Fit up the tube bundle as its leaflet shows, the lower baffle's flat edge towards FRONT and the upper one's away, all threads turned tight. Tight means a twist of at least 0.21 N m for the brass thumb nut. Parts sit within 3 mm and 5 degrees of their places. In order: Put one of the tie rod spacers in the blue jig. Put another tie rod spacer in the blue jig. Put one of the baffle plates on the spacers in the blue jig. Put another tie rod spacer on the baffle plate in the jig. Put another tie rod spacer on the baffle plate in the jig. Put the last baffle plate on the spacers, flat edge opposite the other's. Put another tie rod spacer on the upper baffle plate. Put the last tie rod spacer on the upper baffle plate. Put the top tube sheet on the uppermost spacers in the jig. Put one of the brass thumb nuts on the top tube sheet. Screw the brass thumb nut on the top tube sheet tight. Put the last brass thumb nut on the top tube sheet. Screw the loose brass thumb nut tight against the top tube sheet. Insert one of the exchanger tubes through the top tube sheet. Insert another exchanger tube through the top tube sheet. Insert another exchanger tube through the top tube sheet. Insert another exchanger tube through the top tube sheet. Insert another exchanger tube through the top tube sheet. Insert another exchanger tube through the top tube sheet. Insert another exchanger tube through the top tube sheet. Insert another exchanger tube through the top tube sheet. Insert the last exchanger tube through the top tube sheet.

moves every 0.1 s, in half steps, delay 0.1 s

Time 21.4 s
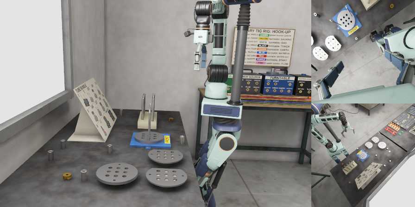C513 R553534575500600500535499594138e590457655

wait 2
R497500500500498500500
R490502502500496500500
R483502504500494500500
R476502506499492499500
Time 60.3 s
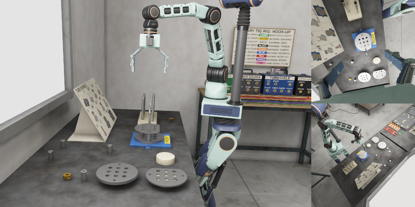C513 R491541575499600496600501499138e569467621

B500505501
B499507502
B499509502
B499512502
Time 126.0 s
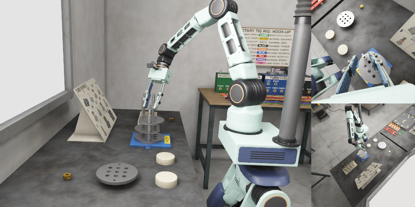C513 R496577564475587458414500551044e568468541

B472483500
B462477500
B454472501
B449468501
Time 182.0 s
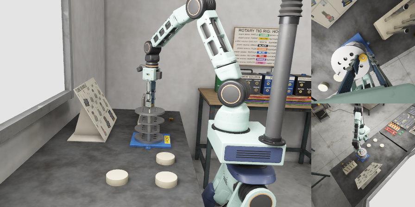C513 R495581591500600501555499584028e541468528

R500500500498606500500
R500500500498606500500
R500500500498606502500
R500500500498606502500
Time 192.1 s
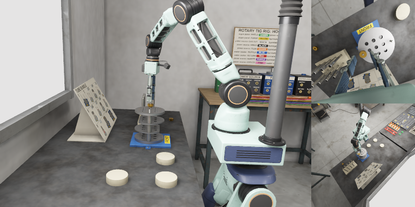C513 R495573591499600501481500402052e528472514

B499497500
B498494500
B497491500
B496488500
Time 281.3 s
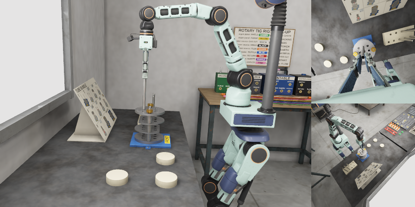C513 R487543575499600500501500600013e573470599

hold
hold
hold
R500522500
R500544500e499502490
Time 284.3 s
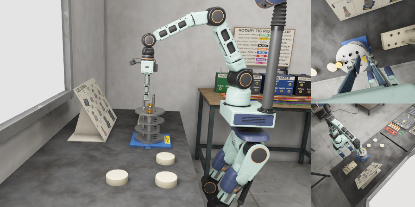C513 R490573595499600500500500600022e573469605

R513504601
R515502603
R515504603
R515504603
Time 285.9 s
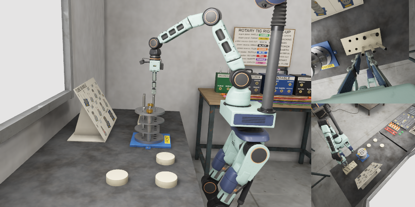C513 R498577653500600500501500600022e573469622

R500514500
R500528500
R500530500
R500522500
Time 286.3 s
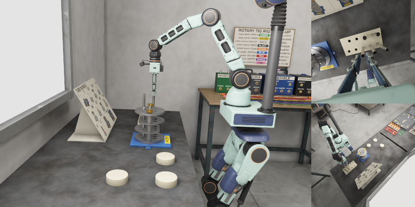C513 R498581653500600500501500600022e571470622

R500514500
R500508500
R500504500
hold
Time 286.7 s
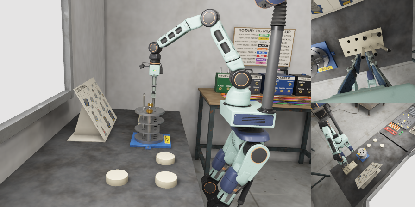C513 R498583653500600500501500600022e570470623

hold
R500500500500500500478
hold
hold
hold
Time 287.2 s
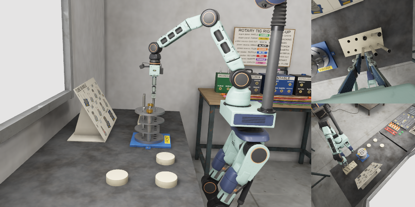C513 R498583653500600500501500600014e570470623

hold
hold
R500496500
R500476500
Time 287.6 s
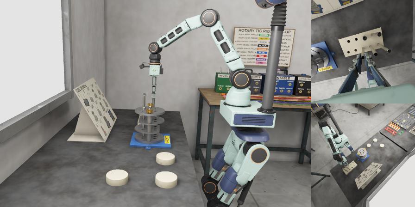C513 R498583653500600500501500600013e570470623

R500452500
R503428494
R508418483
R519428452
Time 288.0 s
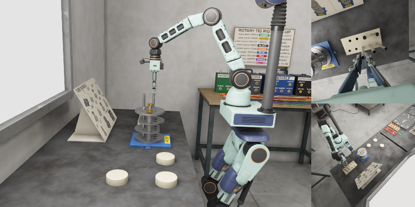C513 R499571653500600501501499600013e577467621

R530448424
R534456410
R532456406
R524456407
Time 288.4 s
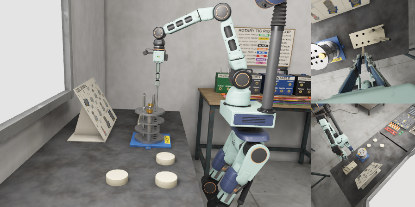C513 R505559636499600501501499600013e589462616

R518458405
R512456406
R508454405
R501454403
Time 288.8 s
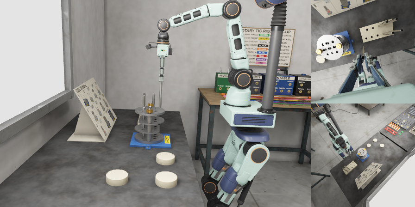C513 R508550616499600501502499600013e596460612

R495456404500498498500
R489456405
R485456405
R479456406
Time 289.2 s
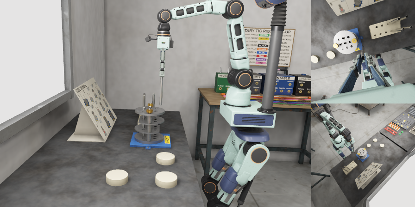C513 R507540595500600501501499600013e593461609

R476462412
R478488428
R484512449
R491526475
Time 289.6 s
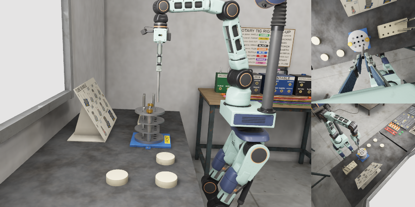C513 R502535577501600501501499600013e586463604

R497526492
R500520500
R500512502
R498506502
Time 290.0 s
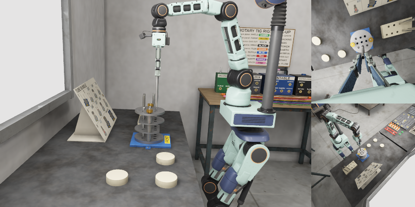C513 R502540575500600501501499600013e585463604

R500504502
R500502500
hold
hold
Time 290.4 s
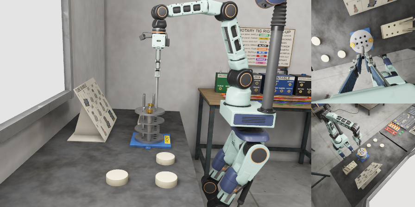C513 R501540575500600501501499600013e585463604

hold
R500502500
R500506498
R500510498
R500510498
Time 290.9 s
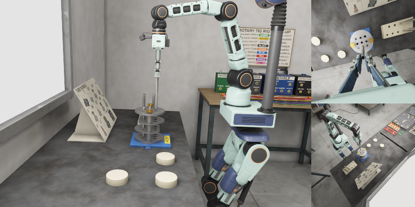C513 R501542575500600501501499600013e585463603

R498510500
R500510500
R500506500
R500502500
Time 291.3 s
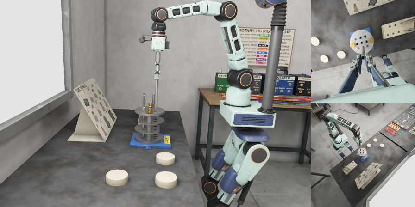C513 R501544575500600501501499600013e585464603

hold
hold
hold
R502520500500500502500
R502544500
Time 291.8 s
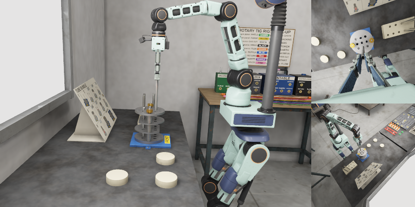C513 R501545575500600501501499600013e585464603

R502564500
R500576502
R500586502
R500588500
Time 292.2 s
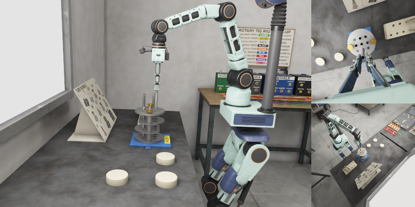C513 R502561575500600501501499600013e582465603

R500586500
R500576500
R500556502
R500536502
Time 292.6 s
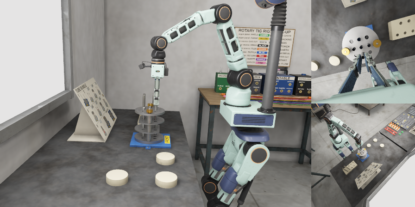C513 R502578575499600501501499600013e577467601

R502520500
R500512500
hold
hold
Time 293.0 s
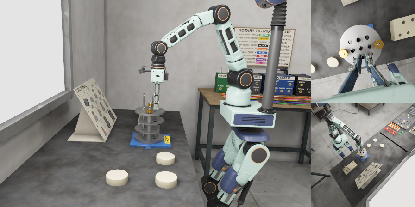C513 R502581575499600501501499600013e576468600

hold
R500500500500500500510
R500498500500500500509
hold
hold
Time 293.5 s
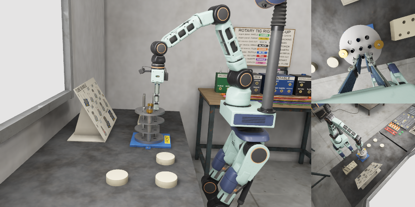C513 R502581575499600500501500600022e576468601

R500488502
R500468502
R498458514500496500500
R492462535500490500500
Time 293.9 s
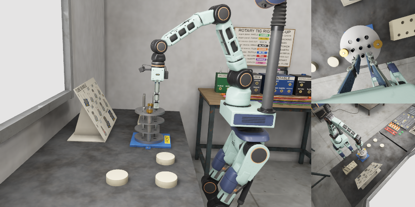C513 R502576575499600500500500600022e578467602

R487478560500484500500
R481492581500478500500
R478502593500474500500
R477504599500474500500
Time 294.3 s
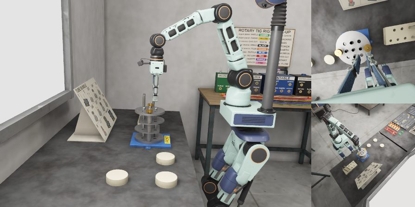C513 R498572590499600500487500599022e578466607

R479504599500474500500
R479502599502472500500
R477502601502472500500
R477504603500474500500
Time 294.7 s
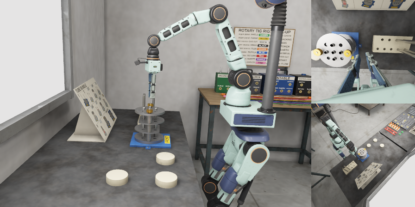C513 R494573612499600500467500594022e575467614

R477504601500474500500
R477502601502472500500
R477502599502472500500
R477504601500474502500
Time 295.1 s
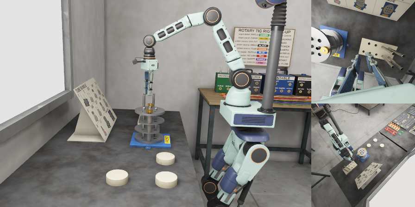C513 R489574634500600500448500586022e569471622

R479504597500474502500
R478502593502476500500
R482504572502480500500
R489508547500488500500
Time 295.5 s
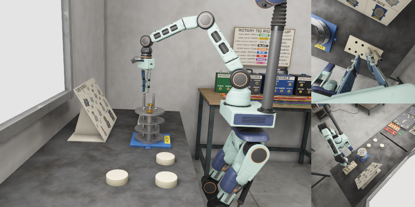C513 R484574655500600500433500575022e564476631

R497508525500494502500
R499508508502498502500
R500508500
hold
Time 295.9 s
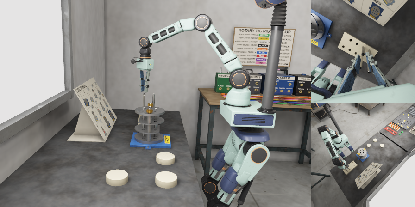C513 R483576659500600500430500571022e563477632

hold
hold
hold
R500514502
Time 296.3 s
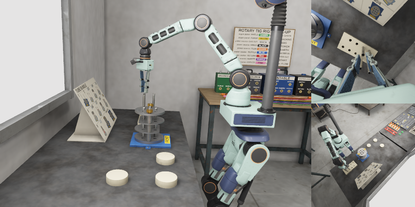C513 R483577659500600500430500572022e563477632

R498528502
R498530502
R500524500
R502514500e493504495
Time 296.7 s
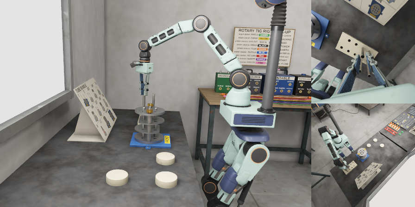C513 R483582659500600500430500572022e561478633

R500508500
hold
hold
R500500500
hold
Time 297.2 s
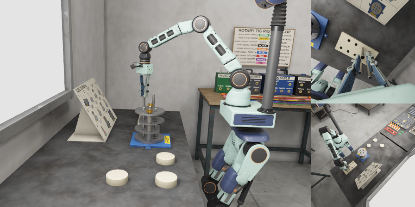C513 R483583659500600500430500572022e561479632

R500500500500500500478
hold
hold
hold
hold
